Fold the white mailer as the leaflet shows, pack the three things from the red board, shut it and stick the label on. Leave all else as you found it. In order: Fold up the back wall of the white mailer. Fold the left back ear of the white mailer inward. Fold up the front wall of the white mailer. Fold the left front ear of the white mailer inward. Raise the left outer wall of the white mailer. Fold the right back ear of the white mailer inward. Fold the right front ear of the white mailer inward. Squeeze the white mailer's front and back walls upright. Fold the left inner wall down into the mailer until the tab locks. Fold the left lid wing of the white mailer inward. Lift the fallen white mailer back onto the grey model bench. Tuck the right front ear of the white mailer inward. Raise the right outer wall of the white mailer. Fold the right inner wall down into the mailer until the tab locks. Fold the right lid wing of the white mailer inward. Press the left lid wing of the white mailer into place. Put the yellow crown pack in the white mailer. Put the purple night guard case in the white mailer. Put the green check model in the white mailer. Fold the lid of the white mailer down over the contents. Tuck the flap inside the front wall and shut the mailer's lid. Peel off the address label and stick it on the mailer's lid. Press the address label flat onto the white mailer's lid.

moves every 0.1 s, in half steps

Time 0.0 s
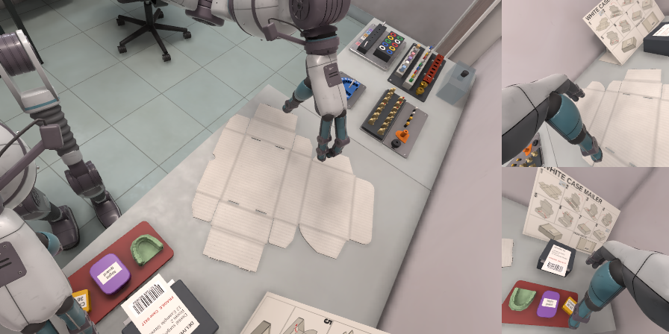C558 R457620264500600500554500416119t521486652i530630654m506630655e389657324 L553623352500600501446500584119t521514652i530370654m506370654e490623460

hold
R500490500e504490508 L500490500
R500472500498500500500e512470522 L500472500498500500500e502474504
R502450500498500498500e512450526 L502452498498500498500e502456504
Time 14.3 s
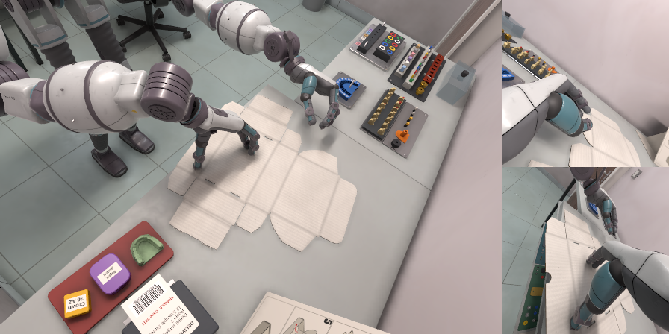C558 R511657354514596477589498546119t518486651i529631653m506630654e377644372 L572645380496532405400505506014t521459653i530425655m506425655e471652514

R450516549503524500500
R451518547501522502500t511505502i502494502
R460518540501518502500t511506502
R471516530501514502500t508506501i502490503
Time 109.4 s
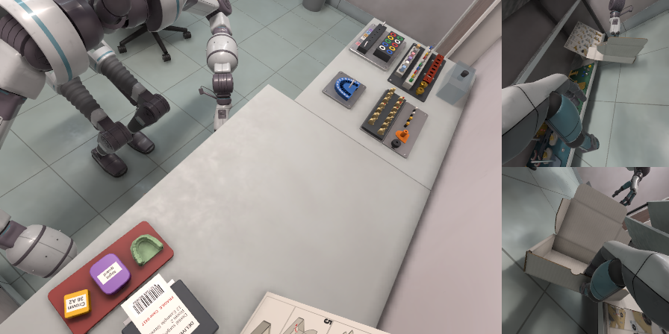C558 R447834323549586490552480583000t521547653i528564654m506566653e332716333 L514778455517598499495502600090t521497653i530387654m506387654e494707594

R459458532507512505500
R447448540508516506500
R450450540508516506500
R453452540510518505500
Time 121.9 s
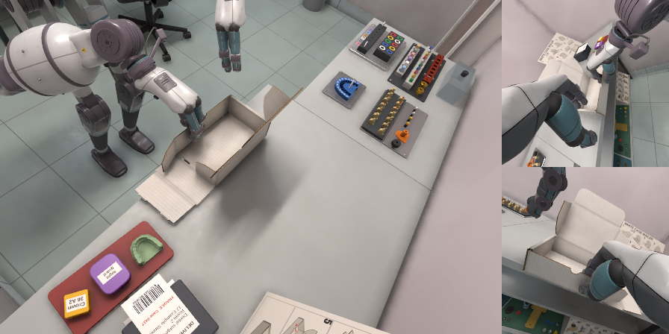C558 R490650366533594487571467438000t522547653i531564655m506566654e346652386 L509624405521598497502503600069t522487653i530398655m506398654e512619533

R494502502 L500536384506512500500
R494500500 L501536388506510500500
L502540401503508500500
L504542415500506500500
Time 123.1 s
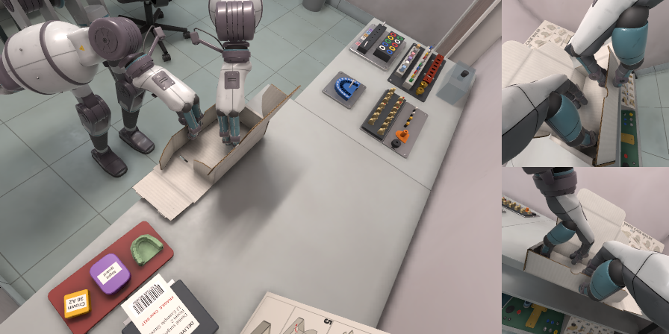C558 R489650367533594487571467438000t522547653i531564655m505566654e345652386 L514653372521598497501503600069t522487653i530398655m506398654e504629509

Rt501506498i499495498m500498499 L500524500
Rt500499500i501500500m500501500 L500522500
Ri501501500 L500514500
Rm500501500 L501514502t500499500
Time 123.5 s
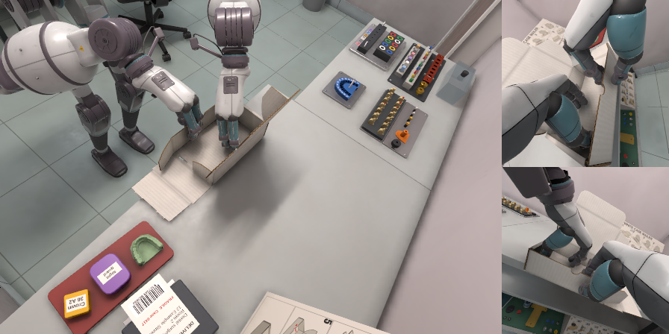C558 R489651367533594487571467438001t522545653i531566655m506567655e345652386 L513657372521598497501502600069t521487653i530398655m506398654e503629509

Rt501500500i500500499m500501500
Rt500497500i500502500m500503500 Lt501499500
Rt500493500i500511501m500507500
Rt500490500i499515500m500510500
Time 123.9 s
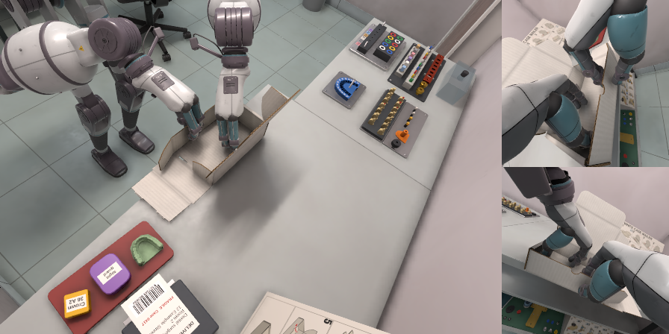C558 R489651367533594487571467438008t522542653i531570655m505571655e345652386 L513657372521598497501502600069t521487653i530398655m506398654e503629509

Rt499489500i499514499m500511500
R502496499m500509500 Lt502499501
R498478501t500497500i499503500
R495458504t500501500
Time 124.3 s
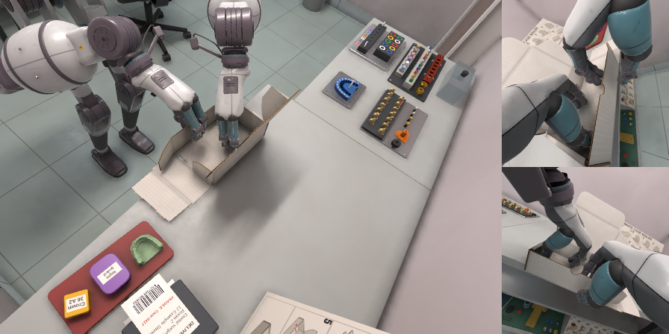C558 R488649367533594487571467438031t521532653i530584654m505583655e345652386 L513657372521598498501502600069t521486653i530398655m506398654e503629509

R495446504t500501500
R490448501503498500500 Lt502499500
R459458480512496495500e463480469
R425470459522494492500e407464459
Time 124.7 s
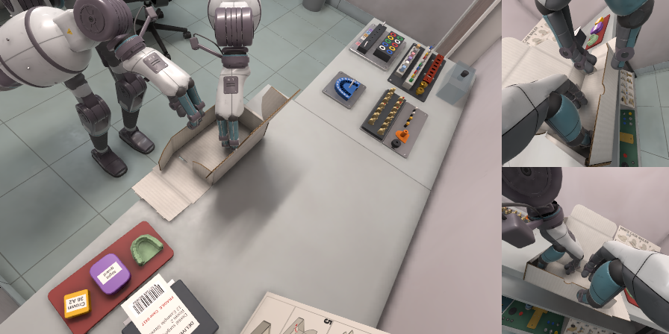C558 R486639368534594489572467438030t522533653i530584655m505583655e344650382 L513657372521598498501502600069t521486653i530397655m506398654e503629509

R409488446531492490500 L500514500497500500500t502499500
R415508444533490490500 Li499501499
R430532444536490493500
R450546442540488495500
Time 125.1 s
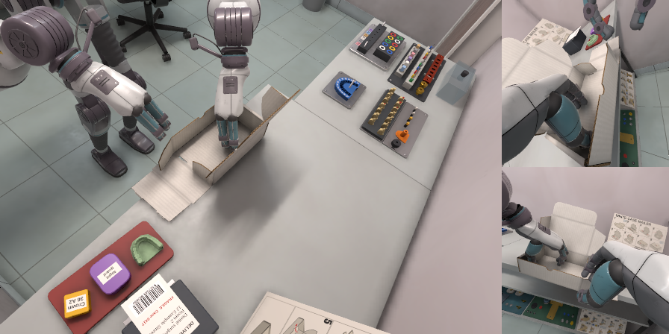C558 R468638358540591511574476437030t522533653i529583655m505583655e319640375 L513657372521598497501502600069t520487653i529398654m506398654e503629509

R475558437543484498500
R495564436540484497500 Li501499501
R505542456527490498500 Lt503499501
R504518483
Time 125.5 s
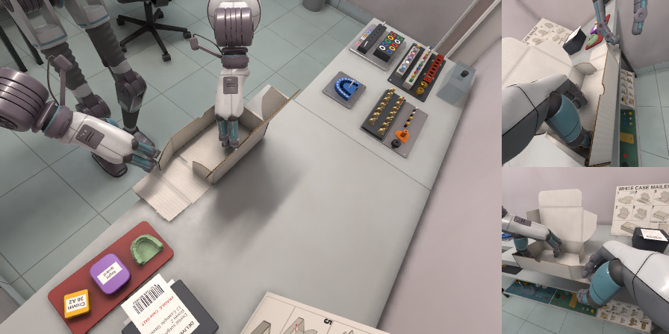C558 R464650346539582542580493441030t521533653i529583655m505583655e312630366 L513657372521598498501502600069t521487653i530399654m506398654e503629509

Lt504498500
Lt503497500
hold
hold
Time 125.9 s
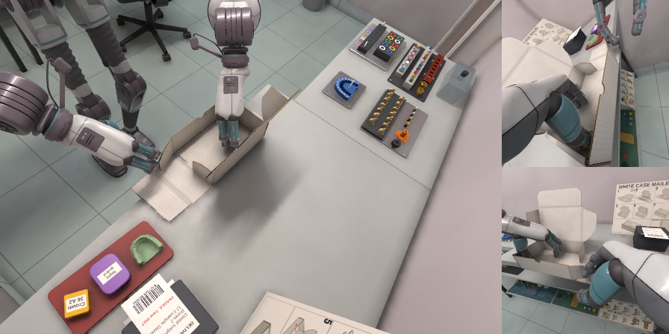C558 R464650346539582543580493441030t521533653i529583655m505583655e312630366 L513657372521598497501502600069t521486653i530397655m506398654e503629509

Lt504498500
R503502497
hold
hold
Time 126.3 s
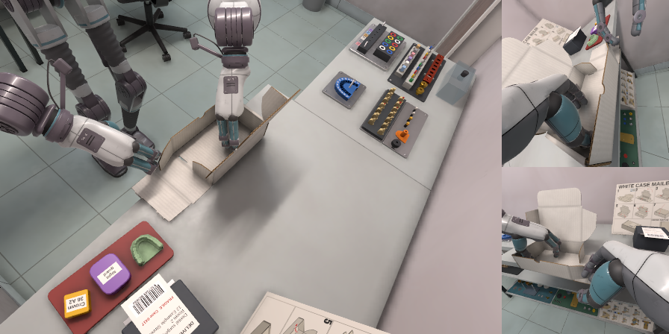C558 R464650346539582543580493440030t521533653i529583655m505583655e312630366 L514657372521598497502502600069t521487653i530397655m506398654e503629509

Li500501500
hold
R509502498500502500500
R522502495500504500500
R533502493500504500500 Lt504497501
R542502493
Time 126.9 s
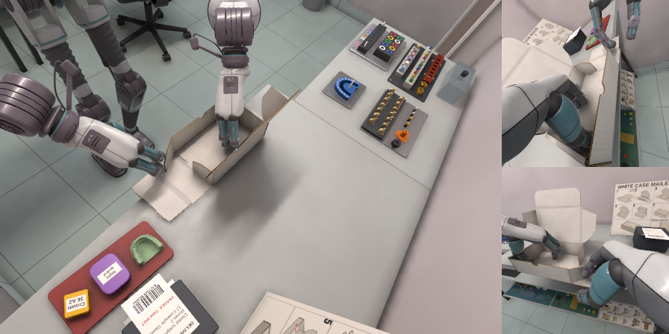C558 R468650345540582542579493439030t521533653i529583655m505583655e316632366 L513657372521598497502502600069t521487653i530398655m506398654e503629509

R543502498t500499500i500501500m500501500 Li499501499
R539502506
R536500517t500501500i500499500m500499500
R536500524 Li501499500
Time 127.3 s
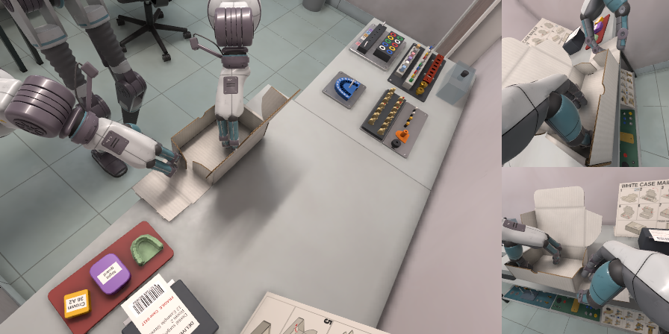C558 R476650347540582542579493439031t521532653i529583655m505584655e324635365 L513657372521598498501502600068t521486654i529399654m506398654e503629509

R532502531t500503500i500497500m500496500 Li501499501
R523500530i500499500m500499500
R516500528t501509498i500494499m500497499
R511500525t501513497i500492498m500496499
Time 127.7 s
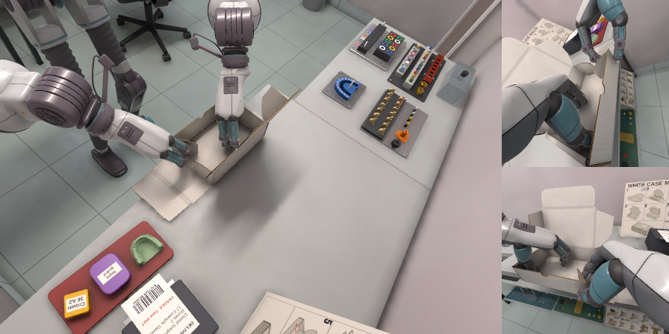C558 R481650353540582542579493439024t522537653i529580654m505581654e329639368 L514657372521598498501502600068t521486654i530398655m506398654e503629509

R507502520t501510497
R503502516t501508498i500494498m500497499
R502500509t501507499i500495499m500497499
R503500503t501506499i500496499 Lt504498500
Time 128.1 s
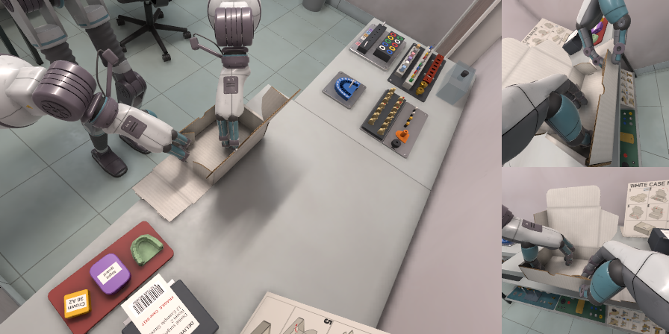C558 R482650356540582542579493439009t522546651i529573653m505576653e330640369 L514657372521598498501502600068t521486654i530398655m506398654e503629509

Rt501507498i500495499m501497499
Rt502508498i500494499m501497500
Rt502508498m500497500
Rt502510498i500493498m500497500
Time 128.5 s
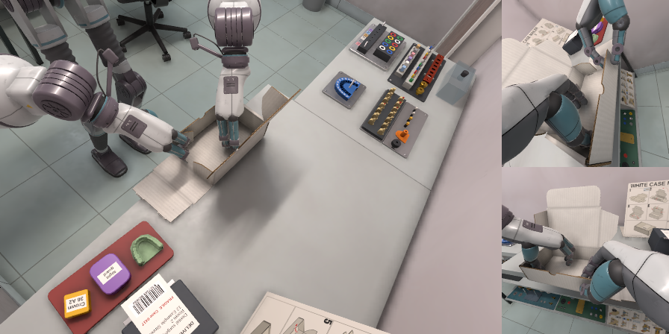C558 R482650356540582542579493439004t521548651i529571653m506573653e330640369 L514657372521598498501502600069t521486653i530398655m506398654e503629509

R497502503t501505499i500497499m500499500
R489504509t500499500i500500499m500502500
R488504508i500500499m500503500 Lt504497500i499500500
R496504498t500498500m500503500
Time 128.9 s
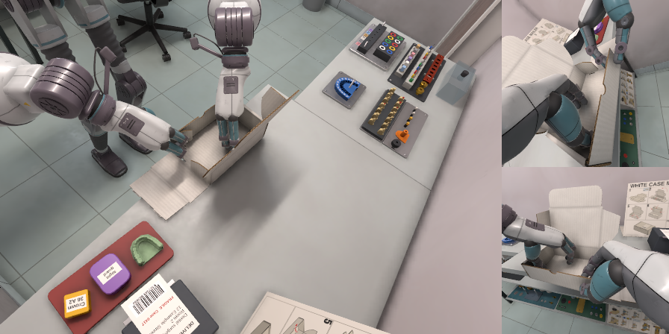C558 R480650358540582542579493439006t522547651i529573653m506573653e328640370 L513657372521598498502502600069t522486653i530398655m506398654e503629509

R502502487t500498500i500500499m500502500 Lt503497500
R504502480t500498500i500501500m500502500
R503502476t499494500i500505501m500505501
R502500472t499491501i500508502m500506501 Lt503498500i501501499
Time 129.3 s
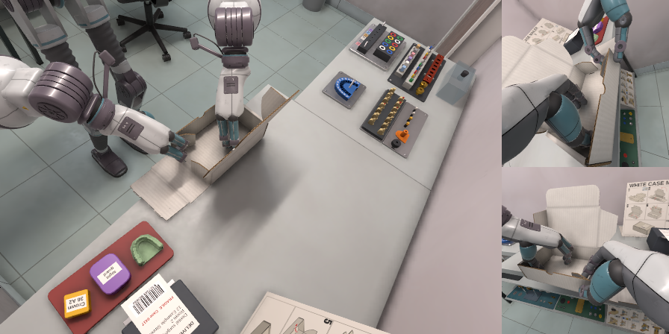C558 R480651355540582542579493439014t522542652i529575653m506577653e328639369 L514657372521598498501502600068t522486653i529398655m506398654e503629509

R497500469t499490501i500509501m500505501
R490502467t500491501i500507501m500503501 Li501500500
R484502469t500493501i500502501m500502501
R479502473t500499501
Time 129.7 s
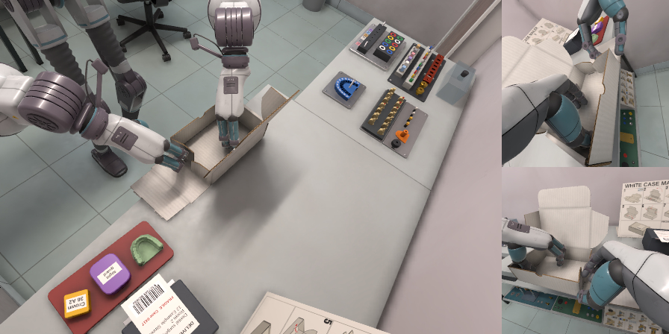C558 R478650348540582542579493439033t521530653i529585655m506582654e327636366 L514657372521598498501502600068t522486653i530399654m506398654e503629509

R475498474t500502500
R473492468
R472494471490500495500t500498500i500503500m500504500
R474504482470498486500t500494500i500507499m500508500 Lt503498501i500499500
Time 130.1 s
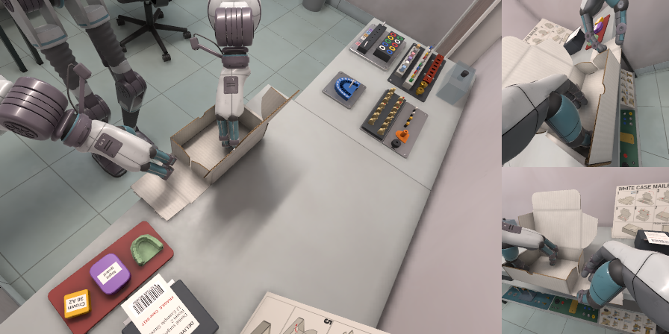C558 R473649343540582541579492439031t521532653i529584655m506583655e320633364 L514657372521598497501502600068t522486653i530398654m506398654e503629509

R476512497453496479500t500491500i500509499m500510500
R477514501448494476500e445514558 Lt502497501
R477516501449494475500m500503500e447512561
R477518498451496476500e449508557
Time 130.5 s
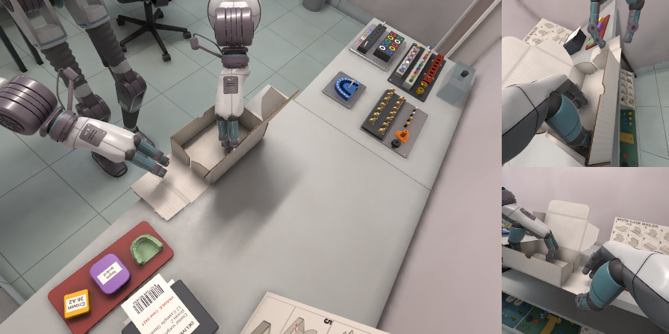C558 R468651340554583512576458451050t521523653i529593654m506593655e309634374 L513657372521598498501502600068t521486653i530398654m506398654e503629509

R477520498449496475500
R477522498449496475500 Lt503498500
R477522498449496475500
R477522498449496478500
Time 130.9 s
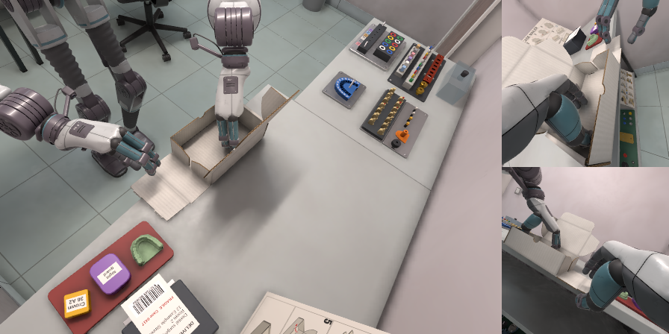C558 R463655339568572485567430474050t521523653i529593654m506593655e299634384 L513657372521598498501502600068t521486653i530398654m506398654e503629509

R479522497449494478500
R479522497449494475500
R478524495449496475500
R478526495451496476500
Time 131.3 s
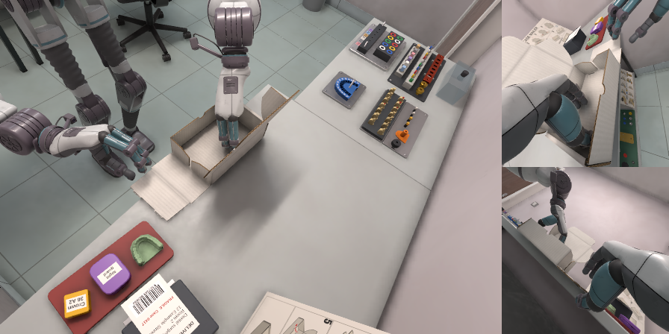C558 R459658337580548464554416506050t521523653i529593654m506593655e296634388 L513657372521598498501502600069t521486653i530398654m506398654e503629509

R486520496462496483500
R495510497481498490500
hold
hold
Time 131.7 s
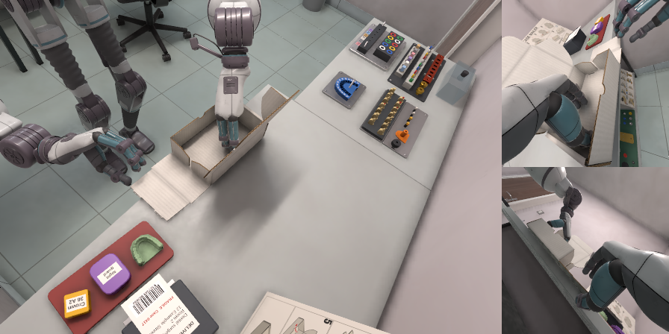C558 R457659337584534458546414522050t521523653i529593654m506593655e296635390 L513657372521598498501502600069t521486653i530398654m506398654e503629509

hold
R516502488
R531502478501502502500
R539502472
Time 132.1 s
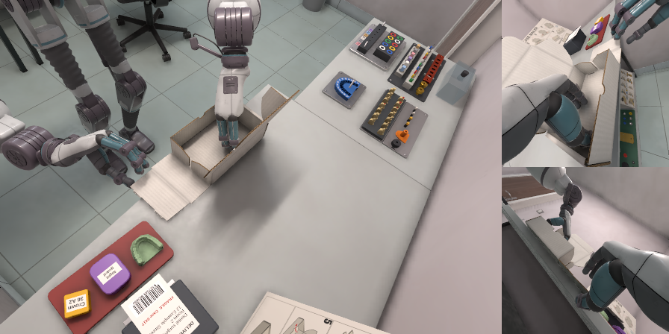C558 R459659335584534458546414521050t521523653i529593654m506593655e299637388 L513657372521598498501502600068t521486653i530397654m506398654e503629509

R535498473500504500500
R520482480
R505464490 Lt503498500
R500452497 Li500501500
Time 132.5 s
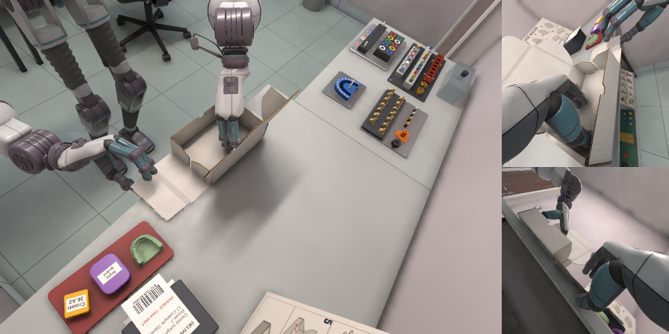C558 R464655330583534456546414520050t521523653i529593654m506593655e303638386 L513657372521598498501502600069t521486653i530398654m506398654e503629509

R501446502
R511434506
R520424514t500501500
R529420525
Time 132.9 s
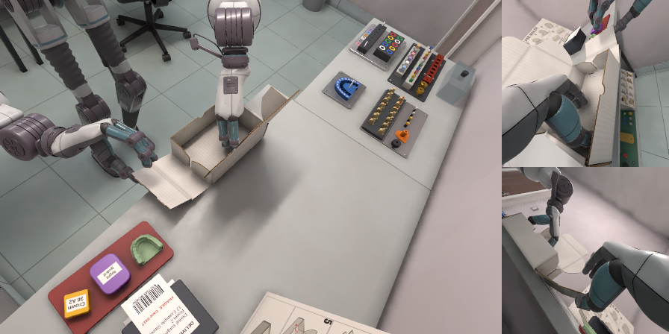C558 R466642332583535456547414520051t522521653i529593654m506593655e302637385 L513657372521598498501502600069t521486653i530398654m506398654e503629509

R538424536500500500500
R546434547
R550444558t500503500 Li500500501
R553460565
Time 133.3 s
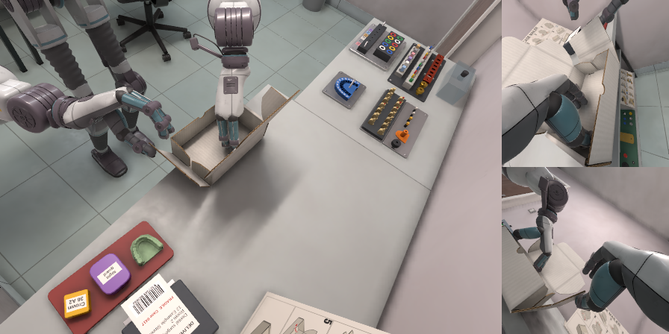C558 R475627342583535456547414520051t521522653i529593654m506593655e309642388 L513657372521598498501502600069t521486653i530398655m506398654e503629509

R557472567t500503500
R556492565
R551508559 Lt503498501
R542524549
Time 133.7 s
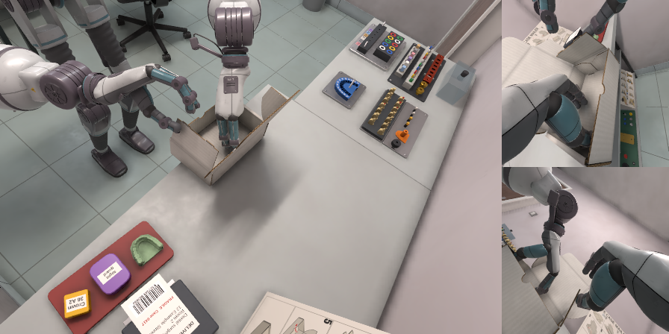C558 R486624355583535456547414520050t520523653i529593654m506593655e320651398 L513657372521598497502503600068t521486653i530398655m506398654e503629509

R533532538 Li500500499
R524536524t503501500
R517534517
R509524508t504500500
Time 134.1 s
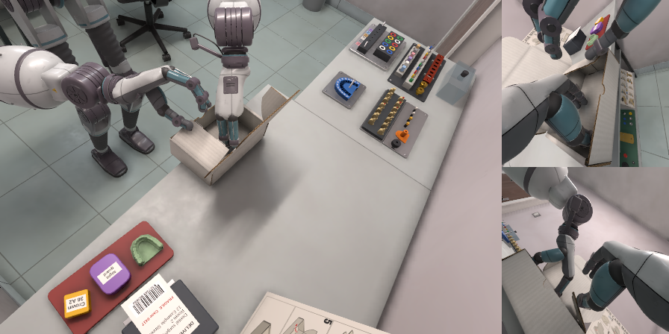C558 R491631362583534456547414521048t519525653i529593654m506593655e325654404 L513657372521598498501502600068t521486654i530398654m506398654e503629509

R500506500
R477478486t504498500 Lt503498500
R451454474
R414458471t502497501
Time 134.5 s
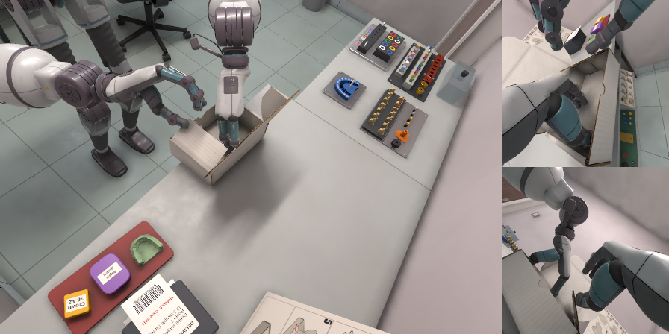C558 R486627360583534456547414520048t523524653i529593654m506593655e320652401 L514657372521598498501502600068t522486653i530398654m506398654e503629509

R394478478
R426492487t500498501
R474496494t498500500 Lt503498500
hold
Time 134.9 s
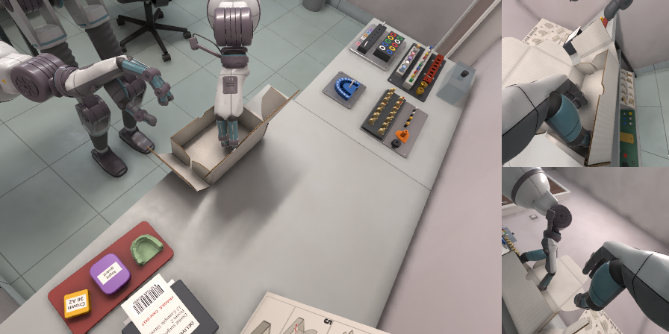C558 R471623357583535457546414520051t524522654i529593654m506593655e305644400 L513657372521598498501502600068t520486653i530398654m506398654e503629509

hold
hold
R500502500
R498502501
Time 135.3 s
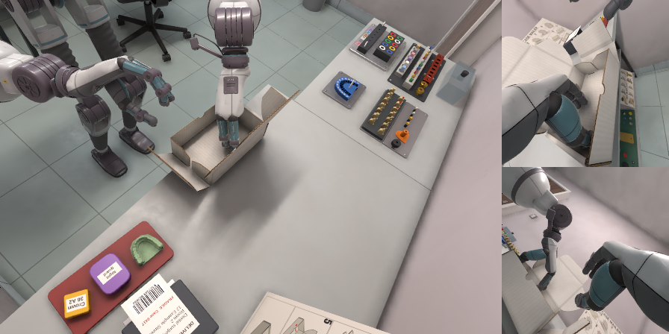C558 R471623356583534456546414520050t522523654i529593654m506593655e305645400 L513657372521598498501502600068t521486653i530398654m506398654e503629509

hold
hold
hold
R494496500513502515500 Lt503499500
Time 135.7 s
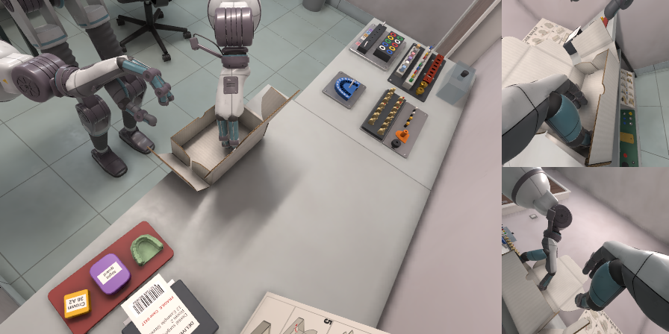C558 R471624357583536456547414519050t522523654i529593654m506593655e305644400 L513657372521598498501502600068t521486653i530398654m506398654e503629509

R490490501528504529500
R487486503533506535500
R488488505533506535500e524508488
R490488503533506535500e533510477 Lt503498501i500499501
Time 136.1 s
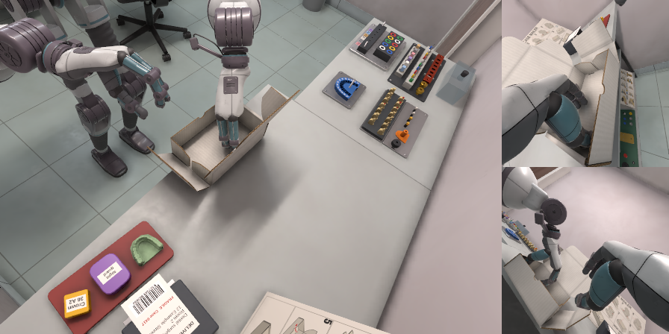C558 R468622358569564465568427498050t522523654i529593654m506593655e307645398 L513657372521598498501502600068t521486653i530398654m506398654e503629509

R489488502533506535500e541506459
R489488499533506535500e547500444
R490490501533506535500e553496433
R492490499533506535500
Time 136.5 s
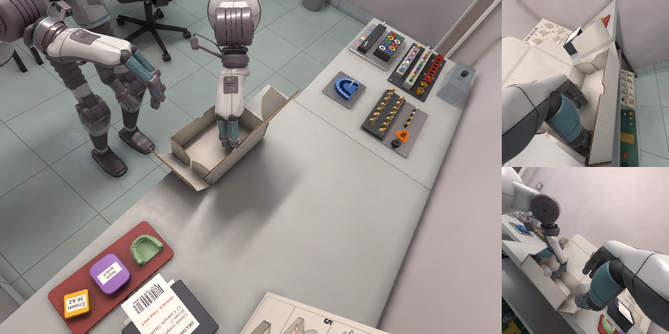C558 R464621359548585481583448480050t522523654i529593654m506593655e316645387 L513656372521598497501502600068t521486653i530398655m506398654e503629509

R490492501533506535500 Lt503499500
R492492499533506535500
R489494494529504533500t499503500i500499501m500498500 Li500499499
R480506459507494515500t499506500i500496501m500495500
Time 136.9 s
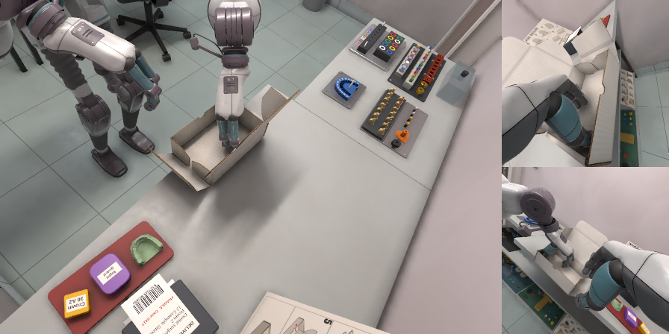C558 R461620360528596497591472469049t522523654i529593654m506593655e329641372 L514657372521598497501502600068t521486653i530398655m506398654e503629509

R472522424485482492500i500495500m500495500e421470500
R466534408475476480500t500503499i500497499m500499499e392470519
R469538408470476478500t501508498i500494499m500497499e398464516 Li500501500
R481546413467476481500t500500499i500499500m500499500
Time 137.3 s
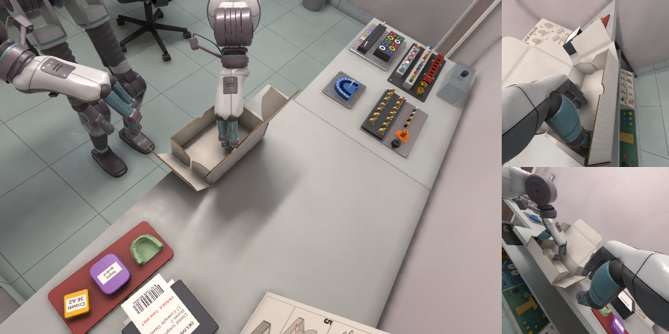C558 R455625343538592489591461488038t521530653i529588654m506589654e311634372 L513657372521598498501502600069t521486653i530397654m506398654e503630509

R492552420466476482500t500498501
R502562432464476486500
R514570443463476487500
R530576458459476493500
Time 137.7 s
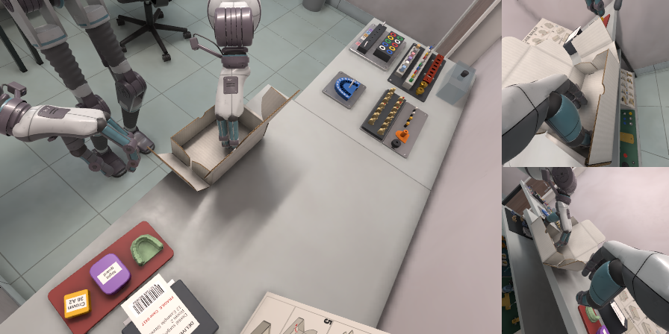C558 R457639326553580473585451520039t521528654i529587654m506588654e300623367 L513657372521598498501502600068t521486653i530398654m506398654e503629509

R539572472461476497500e513472457
R542538493480474496500e524480458
R539498509505472493500e535496467
R539478514518470493500e552526487
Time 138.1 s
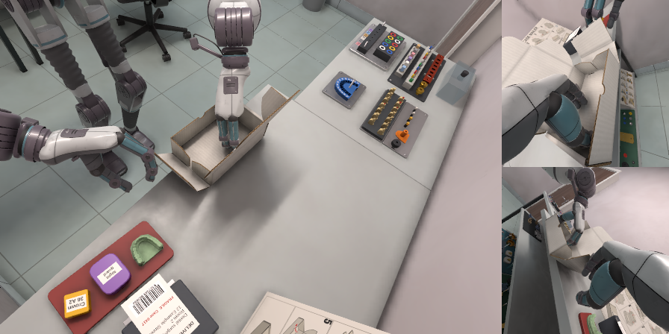C558 R464645325560575473578451539039t521528654i529587654m506588654e304619359 L514657372521598498501502600069t521486653i530398654m506398654e503629509

R551482519518464500500e580542492
R563490525515460508500e600530472
R568492524512460516500e603500445 Lt504499501
R561498522510462523500
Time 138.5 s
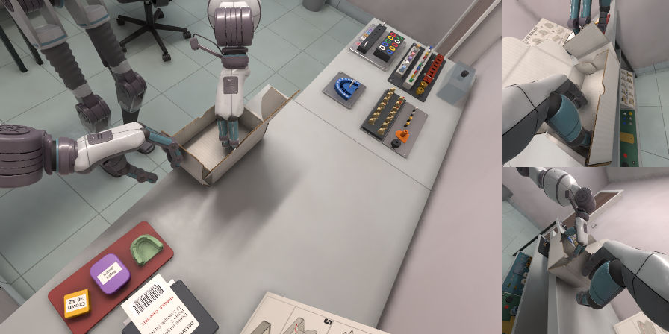C558 R476642331561580498568449553039t521528654i529587654m506588654e323624353 L513657372521598498501502600068t521486653i530398654m506398654e503629509

R558496519515466524500i501500500
R555498521520472523500
R544504523513482518500
R531512524500492513500
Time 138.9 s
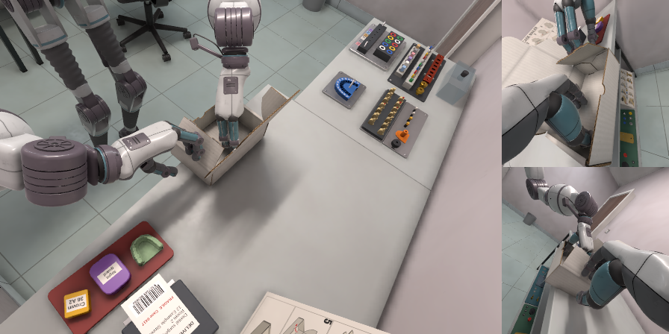C558 R486642336546587518563454562038t521528654i530586654m506588654e343622344 L514657372521598498501502600069t521486654i530398654m506398654e503629509

R520520520489496512500i500502501
R517528517483496514500i500505501
R520530520482496518500 Lt504499500
R524526522480496520500t500503499m500499500 Lt504499500
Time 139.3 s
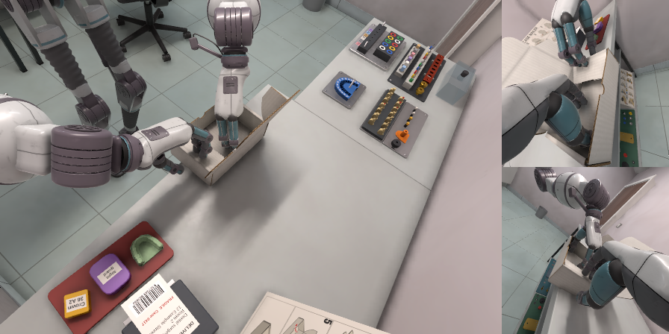C558 R489645340537592511565466568040t521528654i530589655m506588654e349620341 L513657372521598498502502600068t521486654i530398654m506398654e503629509

R525524523479496521500t500504499i500499500m500499500
R525524520477496522500t500507499i500496500m500498500
R522520510479494518500
R516518500480492517500
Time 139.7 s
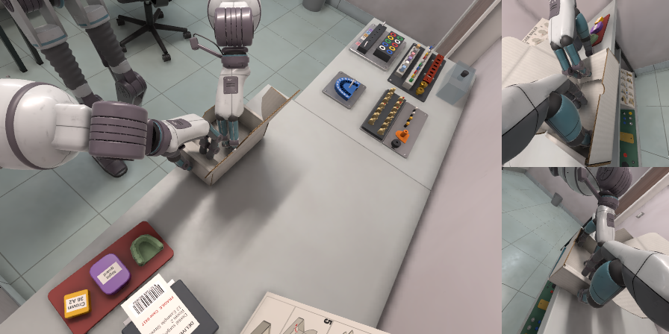C558 R494650344522598496565488575032t522534653i530586654m506587654e358616338 L513657372521598498501502600068t521486653i530398654m506398654e503629509

R509516492483492514500t500503500i500497500m500499500
R508510491485494513500m500499500 Lt504500500
R504508489488498510500t500503499i500497499m500498500
R501504489491500508500t500503499i500496499m500498500
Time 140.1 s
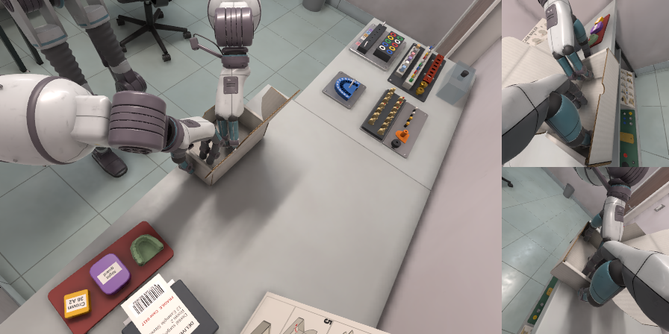C558 R494652342513598487563502578027t522538652i530585654m506585654e364614336 L514657372521598498501502600068t522486653i530398654m506398654e503629509

R499506490495500507500m500498500
R501506492499500508500t500501500
hold
hold
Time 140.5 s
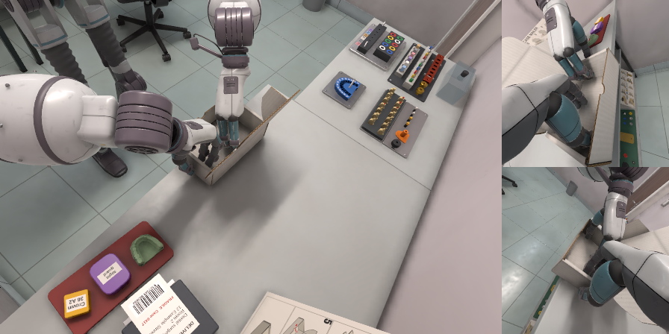C558 R494652341509599486563505578025t522539652i530584654m506584654e366613335 L514657372521598498501502600068t522486653i530398654m506398654e503629509

R500506497
R500510497
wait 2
Rm500499500
hold
Lt503500500
Rt500501500
Lt503500501
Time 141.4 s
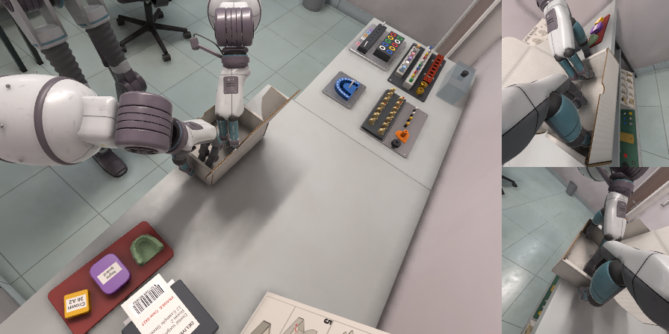C558 R494653341510599486563505578025t522539652i530584654m506584654e366613336 L514657372521598498502502600068t522486653i530398654m506398654e503629509

hold
hold
hold
Lt503501500
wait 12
Lt503501501
hold
hold
hold
hold
hold
hold
hold
Lt502502500
hold
hold
hold
hold
hold
Lt503502500
hold
hold
hold
hold
hold
hold
hold
hold
hold
hold
Lt503501500
hold
hold
hold
